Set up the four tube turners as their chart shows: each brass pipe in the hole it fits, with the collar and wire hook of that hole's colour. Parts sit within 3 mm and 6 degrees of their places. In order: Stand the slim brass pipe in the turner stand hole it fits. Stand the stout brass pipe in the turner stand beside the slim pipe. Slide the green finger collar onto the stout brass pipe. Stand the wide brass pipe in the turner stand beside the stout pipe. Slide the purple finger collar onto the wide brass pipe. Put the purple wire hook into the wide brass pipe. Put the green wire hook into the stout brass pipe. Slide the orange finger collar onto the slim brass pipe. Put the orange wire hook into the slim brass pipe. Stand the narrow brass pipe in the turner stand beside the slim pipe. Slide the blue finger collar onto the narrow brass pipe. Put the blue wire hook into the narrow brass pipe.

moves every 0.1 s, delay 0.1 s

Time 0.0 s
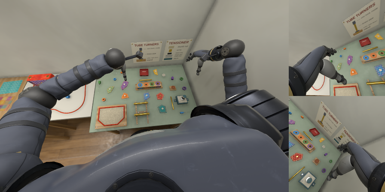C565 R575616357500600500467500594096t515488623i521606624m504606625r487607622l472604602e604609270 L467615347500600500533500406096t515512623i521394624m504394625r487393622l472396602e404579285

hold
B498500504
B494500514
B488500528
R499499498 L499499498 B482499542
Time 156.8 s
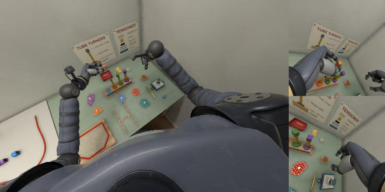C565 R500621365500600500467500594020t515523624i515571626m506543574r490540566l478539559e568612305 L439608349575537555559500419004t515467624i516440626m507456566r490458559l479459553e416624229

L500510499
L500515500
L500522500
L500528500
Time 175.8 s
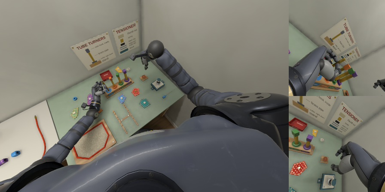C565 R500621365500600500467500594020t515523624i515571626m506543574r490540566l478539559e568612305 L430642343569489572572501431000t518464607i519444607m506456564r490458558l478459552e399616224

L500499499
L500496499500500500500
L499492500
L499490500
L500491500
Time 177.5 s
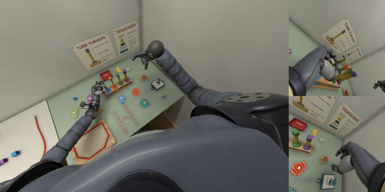C565 R500621365500600500467500594020t515523624i515571626m506543574r490540566l478539559e568612305 L430642343569491572572496431000t518464607i519444607m506456564r490458558l478459552e398616222

L500505500
hold
L500501500
hold
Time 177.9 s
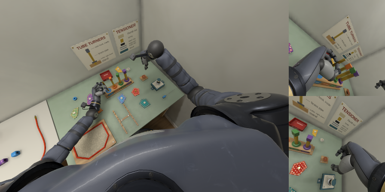C565 R500621365500600500467500594020t515523624i515571626m506543574r490540566l478539559e568612305 L430644343569491572572496431000t518464607i519444607m506456564r490458558l478459552e399616223

hold
hold
L500503499
L500507499
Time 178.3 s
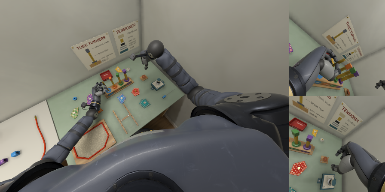C565 R500621365500600500467500594020t515523624i515571626m506543574r490540566l478539559e568612305 L430644343569491572572497431000t518464607i519444607m506456564r490458558l478459552e399616223

L500510500
L500512500t500497498i500503499
L500510500t500499500i500501500
L500506500t500501500i500499500
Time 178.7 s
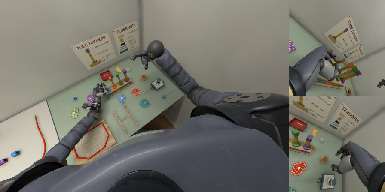C565 R500621365500600500467500594020t515523624i515571626m506543574r490540566l478539559e568612305 L430648343569491572572497431000t518464607i519444608m506456564r490458558l478459552e399616224

L500503500t500503500i500498499
Lt500504501i500496499
L500500500t500507501i499492500m500501502r500500502l500500502
Lt500505500m500501506r500500503l501502503
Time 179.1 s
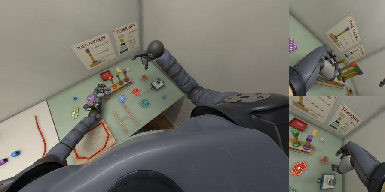C565 R500621365500600500467500594020t515523624i515571626m506543574r490540566l478539559e568612305 L430650343569491572572497431003t517467607i519442607m506456564r490458558l478459552e400617225

Lm500501507r500502506l500501502
L499500499m500500506l501502503
L495498496499500501500m500500504r500500502l501502503
L489497493497501503500r500500502
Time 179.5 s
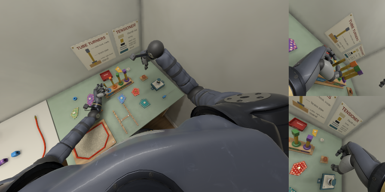C565 R500621365500600500467500594020t515523624i515571626m506543574r490540566l478539559e568612305 L430650343569491572572497431010t517471607i518435608m506457571r490459563l478460555e400617225

L481495490496501505500m500500502r500500502l500500502
L476495489495501506500
L480497491495501505500l500500501
L487499494497501504500r500501501l500500501
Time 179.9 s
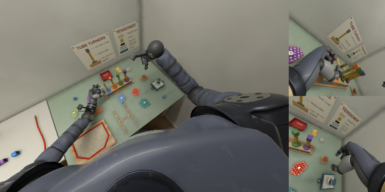C565 R500621365500600500467500594020t515523624i515571626m506543574r490540566l478539559e568612305 L423648339570500572572497430011t517471607i518435608m506457574r490459565l479461558e394612220

L494499498l500500501
L499499500499500501500
L500500500
hold
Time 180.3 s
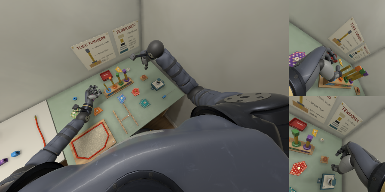C565 R500621365500600500467500594020t515523624i515571626m506543574r490540566l478539559e568612305 L419648337570505571571498430011t517471607i518435608m506457574r490460566l478461559e391610218

hold
hold
Lt500501501i499498503
Lt501508510i498490512
Lt500520517i497474517
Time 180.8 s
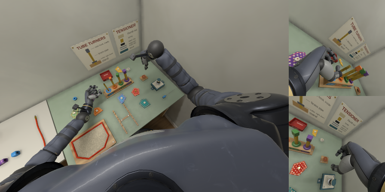C565 R500621365500600500467500594020t515523624i515571626m506543574r490540566l478539559e568612305 L419648337570505571571498430012t517472607i517434610m506457574r490460566l478461559e391610218

Lt499533515i498466512
Lt500532507i500472504
Lt499520500i501485499
Lt498509498
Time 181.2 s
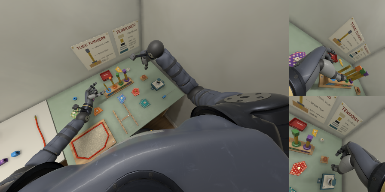C565 R500621365500600500467500594020t515523624i515571626m506543574r490540566l478539559e568612305 L419648337570505571571498430065t517507624i515396624m506457574r490460566l478461559e391610218

hold
Lt498500500i500501500
L498500500500500501500t499486501i499508501
L495501499498500502500t500483501i500516501
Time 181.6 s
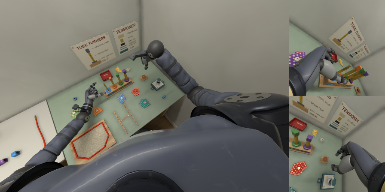C565 R500621365500600500467500594020t515523624i515571626m506543574r490540566l478539559e568612305 L419648337570505571571498430070t515511623i515396624m506457574r490460566l478461559e391610218

L489502498496501504500i500516501
L483503497494502507500t500488500i500514500
L477504496492502510500t500486500i500514500
L472505496490502512500t500485500i500513500
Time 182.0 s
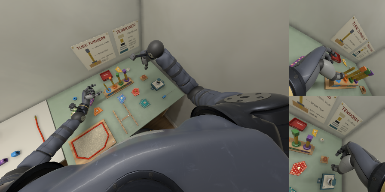C565 R500621365500600500467500594020t515523624i515571626m506543574r490540566l478539559e568612305 L413650336570515569570499429041t515492624i515415625m506457574r490460566l478461559e388607218

L468505495488502513500t500498500i500502500
L466506495487502514500t500495500i500504500m500500498r500499498l501499499
L466506495488502515500t500499500i500504500m500499500r500499500l501500501
L467506495488503515500t500497500i500505500
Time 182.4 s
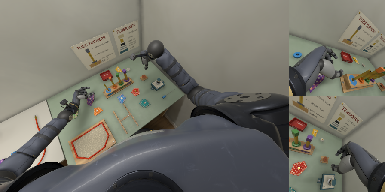C565 R500621365500600500467500594020t515523624i515571626m506543574r490540566l478539559e568612305 L399653334567541562568500427028t515482624i515423625m506457573r490460565l479461559e380599217

L467507495487503515500i500501500m500500501r500500501l500500501
L466507496487502515500t500495499i500505499m500500499r500500499l500499499
L467507496487502515500t500498500i500501500m500501500r500501500l500499500
L467506496487502515500t500497500i500503500r500500499
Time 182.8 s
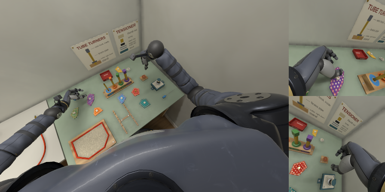C565 R500621365500600500467500594020t515523624i515571626m506543574r490540566l478539559e568612305 L385657332557565550566501424022t515479624i515429625m507456573r490459566l479461559e373588220

L467506495487502514500t500501500i500499500m500500501r500500501l500500501
L469507495488503514500i500499500
L471506496490502512500t500501500
L477505497491502510500
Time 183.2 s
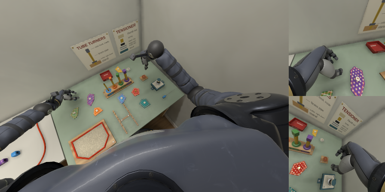C565 R500621365500600500467500594020t515523624i515571626m506543574r490540566l478539559e568612305 L370661329542584535563501422022t515479624i515428625m507457574r490460566l479461560e368578226

L484504498493501508500
L489502499495501506500
L494502500
hold
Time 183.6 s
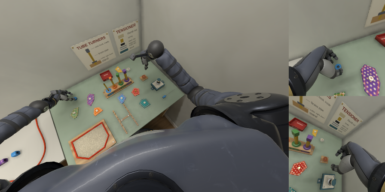C565 R500621365500600500467500594020t515523624i515571626m506543574r490540566l478539559e568612305 L363663328534590526561500421022t515479624i515428625m507457574r490460566l479461560e367575230

L500500500
hold
hold
L500503499
L500508499
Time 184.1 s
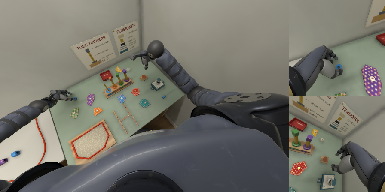C565 R500621365500600500467500594020t515523624i515571626m506543574r490540566l478539559e568612305 L363663328534590526561500421022t515479624i515428625m507457574r490460566l479461560e367575230

L500513499
L500517499
L500516499
L500510500500500501500
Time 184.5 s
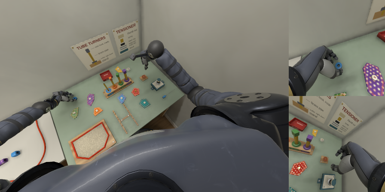C565 R500621365500600500467500594020t515523624i515571626m506543574r490540566l478539559e568612305 L363668328534590526561500421022t515479624i515428625m507457574r490460566l479461560e368577232

L499505500
hold
hold
Lt499499500i500499500
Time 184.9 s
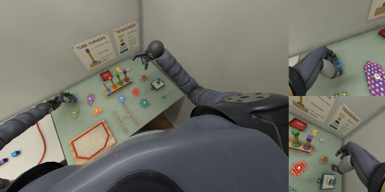C565 R500621365500600500467500594020t515523624i515571626m506543574r490540566l478539559e568612305 L362671328533591526561500421022t516479624i515428625m507457574r490460566l479461560e369579233

Lt499495500i500504500
Li500504500
hold
L500501500t499495500i500504500
hold
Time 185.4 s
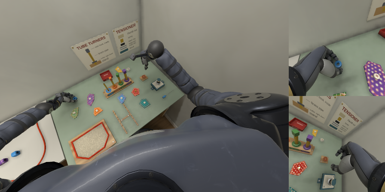C565 R500621365500600500467500594020t515523624i515571626m506543574r490540566l478539559e568612305 L362671328533591526561500421017t516476624i515431625m507457574r490460566l479461560e369579233

Lt499496500i499504500
Lt499495500i500504500
Lt499497499i500501500
Lt500493498i501505499m500500498r500500498l500500498
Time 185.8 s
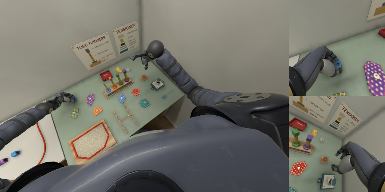C565 R500621365500600500467500594020t515523624i515571626m506543574r490540566l478539559e568612305 L362670328533591526561500421014t516474625i515434625m507457574r490460566l479461560e369579233

Lt500490497i501508498m500500497r500500497
L500500500m500500497l501500497
L500497500t499490498i501509498m500500497r500500497
L500491500t500492499i501508498m500500497r500500497l501499497
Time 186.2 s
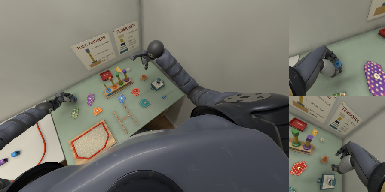C565 R500621365500600500467500594020t515523624i515571626m506543574r490540566l478539559e568612305 L362671327533591526561500421012t516472624i515434625m507456572r490460564l479460558e369579233

L500484501t500496500i501505499m500500497r500500497
L500482500i501504499m500500497r500500497l500500498
L500485499r500499498l500500499
L500491500i500504499r500499499
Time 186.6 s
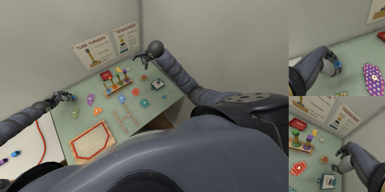C565 R500621365500600500467500594020t515523624i515571626m506543574r490540566l478539559e568612305 L362665327533591526561500421013t515473625i515434625m507456568r490460561l479460555e368577230

L500496500
hold
hold
L501499500
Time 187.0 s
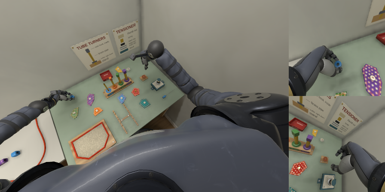C565 R500621365500600500467500594020t515523624i515571626m506543574r490540566l478539559e568612305 L362663327533591526561500421013t515473625i515434625m507456567r490459560l479460554e367575229

L505497501
L511494502
L519489504
L526483506500499499500
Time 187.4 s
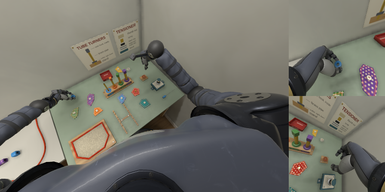C565 R500621365500600500467500594020t515523624i515571626m506543574r490540566l478539559e568612305 L366661328533591526561500421013t515473625i515434625m507456567r490459560l479460554e367576228

L535478507
L542474509
L546472510500500499500e500500503
L548471510t502494498i501505499
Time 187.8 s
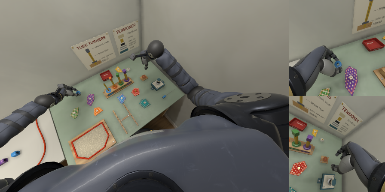C565 R500621365500600500467500594020t515523624i515571626m506543574r490540566l478539559e568612305 L382651332534590526562500422013t515473625i515434625m507456567r490459560l479460554e368577226

L548470510t502493498i501506498
L548471510500500499500t501492498i501507498m500499499r500499499l500499499
L548472511t500492498i501508498m500499498r500499498l500499498
L548475511500500499500t500491498i501509498m500500497e507507523
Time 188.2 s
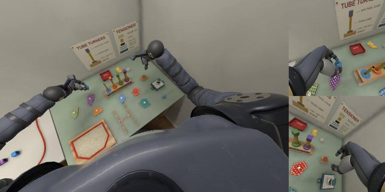C565 R500621365500600500467500594020t515523624i515571626m506543574r490540566l478539559e568612305 L402638336535590527562499422013t516472624i515434625m507456566r490458559l479459554e368579230

L546483510t500492498i501508498m500500497r499499498l500500498e509509525
L543491509500500499500t500491498i501509498r499499498e511512525
L537499507t500494499i501506499
L529503506500500499500t500496499i501504499m500500502r500500501l501500501
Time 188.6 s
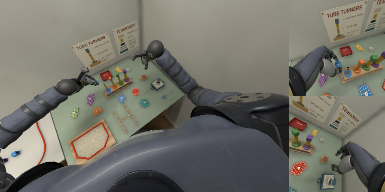C565 R500621364500600500467500594020t515523624i515571626m506543574r490540566l478539559e568612305 L421632340535590527563499422012t516472624i515434625m507456563r490457557l478459552e372583240

L520507504m500500503r500501502
L513507503i500504499m500500503r500501503l501501502
L507505501m500500502l500501502
hold
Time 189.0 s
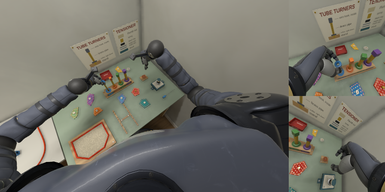C565 R500621365500600500467500594020t515523624i515571626m506543574r490540566l478539559e568612305 L429634342536589527563498422013t516473624i515434625m507456566r490458559l479459553e377588246

hold
hold
L499501499
L499502499500500501500m500500501r500500501
L499504500500500502500
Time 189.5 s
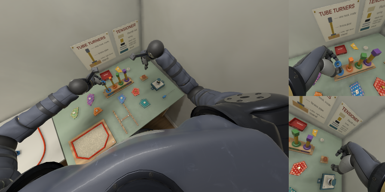C565 R500621365500600500467500594020t515523624i515571626m506543574r490540566l478539559e568612305 L429635341536589527563498422013t516472624i515433625m507456567r490458560l478460554e377588246

L499506500500500502500
L499510499
L500514499500500501500
L500522500
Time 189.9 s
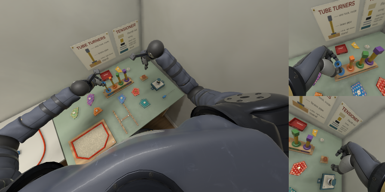C565 R500621365500600500467500594020t515523624i515571626m506543574r490540566l478539559e568612305 L429638341534590527563500422013t516472624i515433625m507456567r490458560l478460554e378589245

L500528500
L500533500e507510498
L501534500e508510499
L500531500e508511499
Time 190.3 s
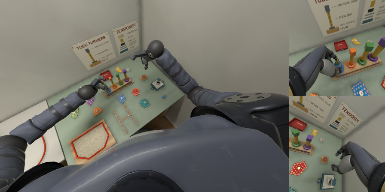C565 R500621365500600500467500594020t515523624i515571626m506543574r490540566l478539559e568612305 L429651341533590527562500422013t516472624i515433625m507456567r490458560l478460554e380594245

L500526499t500497499i501504499e507510499
L500517499t500499500i500501500
L500509500t500501500i500499500
Lt500502500i500498500
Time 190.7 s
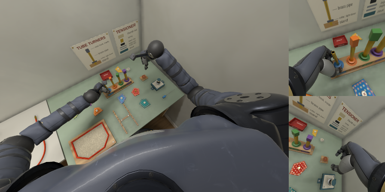C565 R500621365500600500467500594020t515523624i515571626m506543574r490540566l478539559e568612305 L429661341533590527562500422014t516473624i515433625m507456567r490458560l478460554e383598244

Lt500503500i500497500
Lt500505500i500495500
Lt500507500m500500502r500500502l500500502
Lt499507500i500497500m500501505
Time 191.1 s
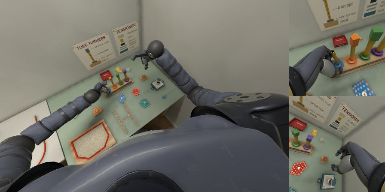C565 R500621365500600500467500594020t515523624i515571626m506543574r490540566l478539559e568612305 L429661341533590527563500422019t516477624i515429625m507456568r490458561l478460554e384598244

Li500498500m499501505
Re492506494 Lt499501500m499500504r500500502l500500502
Re481513487 Lt500499500r500500502
Re474516483 Lr500500502
